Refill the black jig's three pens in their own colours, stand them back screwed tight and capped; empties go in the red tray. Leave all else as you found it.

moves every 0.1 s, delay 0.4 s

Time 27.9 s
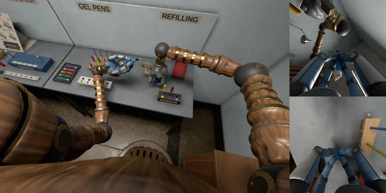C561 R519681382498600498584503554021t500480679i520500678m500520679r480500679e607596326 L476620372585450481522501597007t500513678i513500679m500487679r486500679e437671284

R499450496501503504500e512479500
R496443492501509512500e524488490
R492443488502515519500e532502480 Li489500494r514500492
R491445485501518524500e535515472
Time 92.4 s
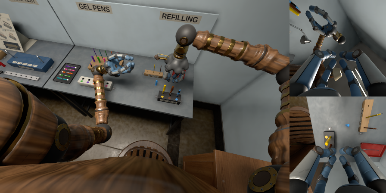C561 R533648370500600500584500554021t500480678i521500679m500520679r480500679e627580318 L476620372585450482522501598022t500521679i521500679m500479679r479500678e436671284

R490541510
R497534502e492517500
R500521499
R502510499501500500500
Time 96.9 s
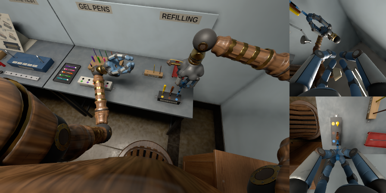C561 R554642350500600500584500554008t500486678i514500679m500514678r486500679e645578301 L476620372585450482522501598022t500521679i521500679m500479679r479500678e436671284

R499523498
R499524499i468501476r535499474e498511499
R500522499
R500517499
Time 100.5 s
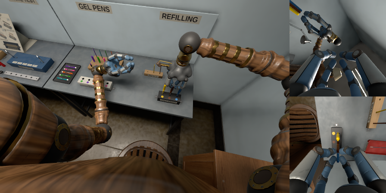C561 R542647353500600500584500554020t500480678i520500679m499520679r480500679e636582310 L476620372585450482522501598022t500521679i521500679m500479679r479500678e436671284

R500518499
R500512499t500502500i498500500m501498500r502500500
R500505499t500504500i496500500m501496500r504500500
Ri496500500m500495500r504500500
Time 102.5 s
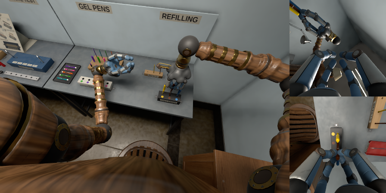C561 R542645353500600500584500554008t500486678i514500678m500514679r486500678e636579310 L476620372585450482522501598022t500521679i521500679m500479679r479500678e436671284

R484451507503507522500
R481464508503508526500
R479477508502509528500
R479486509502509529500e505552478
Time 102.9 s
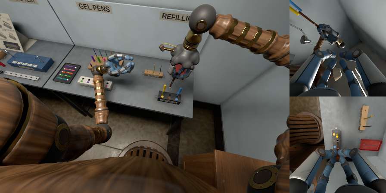C561 R538617354488599503586509551008t500486678i514500678m500514679r486500678e640571308 L476620372585450482522501598022t500521679i521500679m500479679r479500678e436671284

R478490509501508529500e501558477
R478492509501507529500e494562477
R478493509500506528500
R479494508500505526500
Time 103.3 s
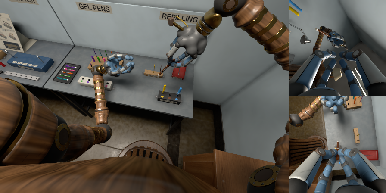C561 R528603358452587510582540541008t500486678i514500678m500514679r486500678e643587301 L476620372585450482522501598022t500521679i521500679m500479679r479500678e436671284

R480500506500503518500
R483504504500502509500
R489504502
hold
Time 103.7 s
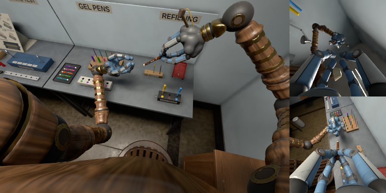C561 R518598363422561517562571534008t500486678i514500678m500514679r486500678e639612292 L476620372585450482522501598022t500521679i521500679m500479679r479500678e436671284

R499499498500500501500
R500499498
hold
hold
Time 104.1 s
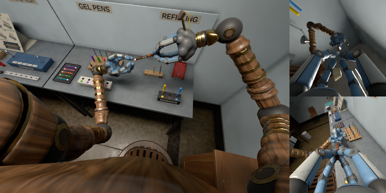C561 R512599365416551519554578532008t500486678i514500678m500514679r486500678e635619291 L476620372585450482522501598022t500521679i521500679m500479679r479500678e436671284

R494502500t500509495i487501493m500486492r514500492
R488506501t500516490i477501485m500475484r524500484
R479511503t500522485i468501477m500466475r533500475e491501510
R473515505500500499500t500522485
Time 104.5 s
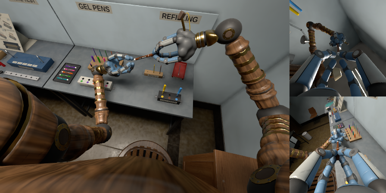C561 R512599365415550519553579532008t500486678i514500678m500514679r486500678e635619291 L476620372585450482522501598022t500521679i521500679m500479679r479500678e436671284

R469516505
R470516504
R477512503500499500500
R486507501
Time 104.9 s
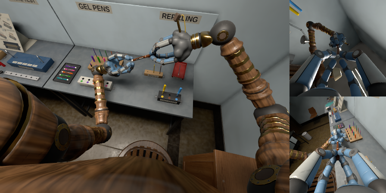C561 R503604367415550518553578532006t500487677i513499678m500513678r487500678e631620295 L476620372585450482522501598022t500521679i521500679m500479679r479500678e436671284

R494503500
hold
hold
Lt500498500i498500500m500503500r502500500
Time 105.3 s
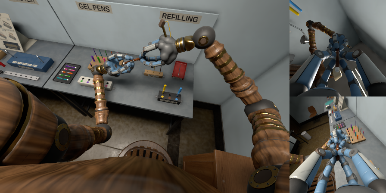C561 R493609368415551517553578532006t500487677i513499678m500513678r487500678e625622299 L476620372585450482522501598022t500521679i521500679m500479679r479500678e436671284

Lt500496500i496500500m500505500r504500500
Lt500496500i495500500m500505500r504500500
Lt500495500i495500500m500506500r505500500
Lt500496500i495500500m500506500r505500500
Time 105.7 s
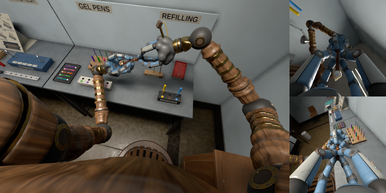C561 R493610369415551517553578532006t500487677i513499678m500513678r487500678e625622299 L476620372585450482522501598021t500520679i520500679m500480679r480500679e436671284

Lt500495500i495500500m500506500r505500500
Lt500499500i495500500m500501499r503500500
Lt500495497i492500495m500510494r508500495
Ri469503477m500466475r532499476 Lt500486491i479500486m500523485r521500486
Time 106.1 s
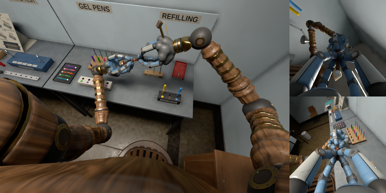C561 R493610369415551517553578532006t500487677i513499678m500513678r487500678e625622299 L476620372585450482522501598009t500514679i515500679m500486680r485500679e436671284

Lt500478485i468500476m500534476r532500476
Lt500477484i467500474m500535473r534500474
Li467501475r533500475
R501499498 Lm500534474
R505497497 Li468502476
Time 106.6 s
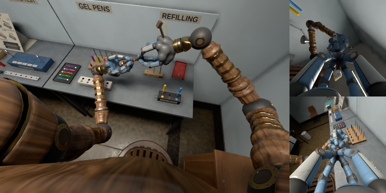C561 R493610369415551517553578532006t500487677i513499678m500513678r487500678e625622299 L476620372585450482522501598006t500513678i512499679m500488679r487500678e436671284

R509494496
R512491496e509493497
R515490496e510492496
R512492496e507496496
R510494497e504498497
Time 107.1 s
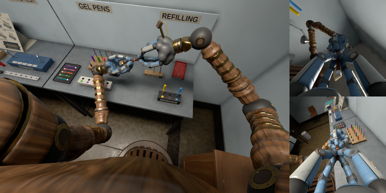C561 R494610368415551517553578532006t500487677i513500678m500513678r487500678e625622299 L477620372585450481522501597005t500513678i512499678m500488678r487500678e436671284

R505496498e502499499
Re500499500
hold
hold
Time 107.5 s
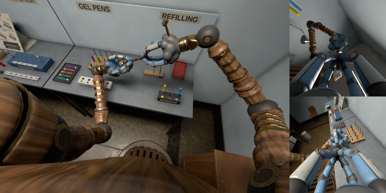C561 R500606367415551517553578532006t500487677i513500678m500513678r487500678e629620296 L476620372585450482522501598005t500513678i512499678m500489678r487500678e436671284

R508495497t500519488i472503481m501469478r530499479 Lt500479486i471503479m500531478r530499479
R516492496500500498500t500515491i478503486m501474483r524499484 Lt500483489i476503483m500525483r524499483
R524500498501499493500t500512493i481503489m501478486r520499487 Lt500486492i480503487m500521487r521499487
R528514501501497487500t500511494i484503490m500481488r517499489 Lt500488493i483503489m500518489r518499489
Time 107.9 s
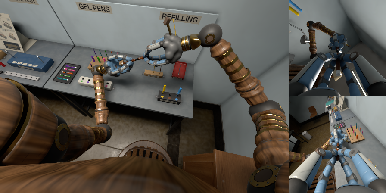C561 R500606367415551517553578532006t500487677i513500678m500513678r487500678e629620296 L476620372585450482522501598005t500513678i512499678m500489678r487500678e436671284

R521533507500496480500t500509495i486503492m500483490r515499491 Lt500489494i485502491m500516491r515499491
R510550512500495475500i487503493m500485491r514499492e499467525 Lt500492495i489502493m499512493r511499493
R503557515500494473500t500508496i489503494m501486492r513499493e492466532 Lt500493496i490502494m499510494r510499495
R503557515500493473500m501487492r512500493e485469534
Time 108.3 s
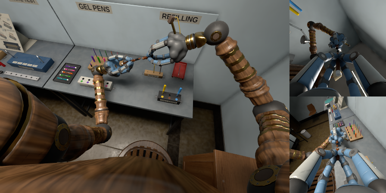C561 R508606367419556517559574533007t500487678i513500678m500513678r487500678e634615295 L476620372585450482522501598005t500513678i512500678m500488679r487500678e436671284

R504557514499493473500t500507496i490503494m501487493e478473535
R505557513499493473500m501488493r511500494e471476536
R505557514498493473500i490503495e465479536
R504557514498492474500e459484535
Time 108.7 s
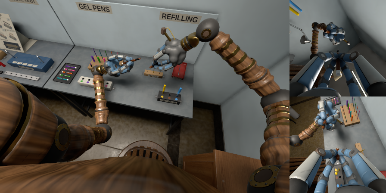C561 R514629372443582511578549539008t500486678i514500678m500513678r486500678e631602307 L476620372585450482522501598006t500514679i513501678m500488679r486500679e436671284

R503555512498493478500e458493529
R503551508498495482500r510499494e463502521 Li490501495r511500494
R502538504499497489500i490502494e475507511
R500524500e489508503
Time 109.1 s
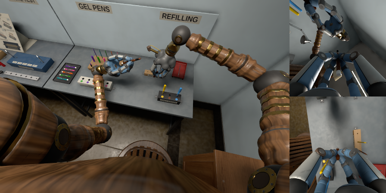C561 R517656379479598503586517548008t500486678i514500679m500514679r486500678e617594322 L476620372585450482522501598006t500514679i513501678m500488679r486500679e436671284

R500511498t500506497r510500495
R501503498
hold
hold
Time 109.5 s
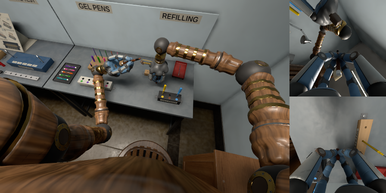C561 R520676382501600499584499554008t500486678i514500678m500514679r486500678e607595327 L476620372585450482522501598006t500514679i513500679m500488679r486500679e436671283

R500502499
R500505499i491502495
R500506499
R501505499t500505497i493501496m500491495r508500496
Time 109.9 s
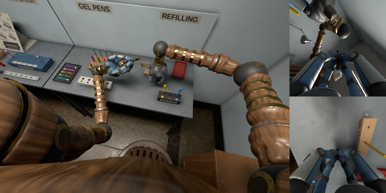C561 R519678382501600500584499554008t500486678i514500678m500514679r486500678e606596327 L476620372585450482522501598006t500514679i513500679m500488679r486500679e436671284

R501503499t500502499i498500499m500497499r503500499
Rt500499500i501500500m500501500r499500500
Rt500499500m500501500r499500500
Rt500498500i502500500m500502500r498500500 Li490500494m500510495r511501494
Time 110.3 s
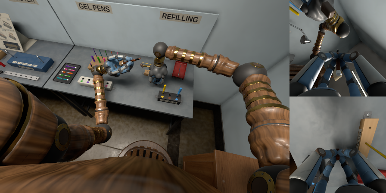C561 R519680382501600500584499554008t500486678i514500678m500514679r486500678e606597327 L476620372585450482522501598006t500514679i513500679m500488679r486500679e436671284

Rt500497500i502500500m500502500r498500500
Rt500496500i504500500m500504500r496500500
hold
hold
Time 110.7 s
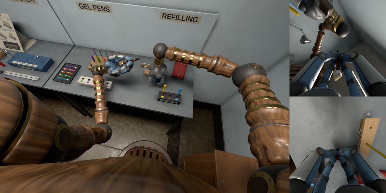C561 R520681382501600500584499554013t500484678i516500679m500516679r484500679e606597327 L476620372585450482522501598007t500514679i513500679m500488679r486501679e436671284

hold
R500497499t500499500i501500500
R500490499
R500480499500500501500
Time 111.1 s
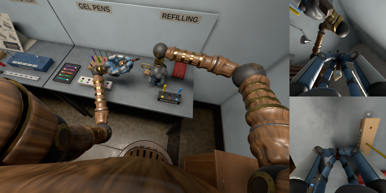C561 R519681382501600500584499554020t500481678i519500679m500520679r480500679e606597327 L476620372585450482522501598007t500514679i513500678m500488679r486501679e436671284

R500464498500501502500e506484502
R499449496500504505500e511479501
R495442492501509512500e523489491
R492442488502515520500e533506479
R491445485502518525500e535517472
